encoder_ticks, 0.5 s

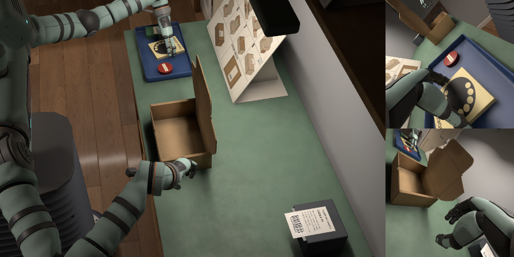R joints 32 77 -16 121 96 -62 22, 484 -252 954, 14 12 -98, 75 64 18, 31, tips 12 17 104, 17 61 105, 4 61 105. L joints 48 46 10 45 112 -125 -49, 543 451 816, 0 0 -100, -24 97 0, 81, tips 13 11 103, 18 -88 105, 3 -88 105. Torso joints 207. Base. Camera 363 -1068 2095, 12 65 -75, 98 -19 -1
2415,2927,1864,3429,3145,1343,2293,31,12,17,104,17,61,105,4,61,105,2599,2570,2156,2557,3323,626,1492,81,13,11,103,18,-88,105,3,-88,105,207,0,0,2048

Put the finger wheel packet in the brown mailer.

2413,2928,1866,3431,3145,1345,2294,31,12,18,104,18,61,105,4,62,105,2569,2596,2149,2682,3401,590,1627,71,14,-5,107,18,-76,108,3,-82,106,207,0,0,2048
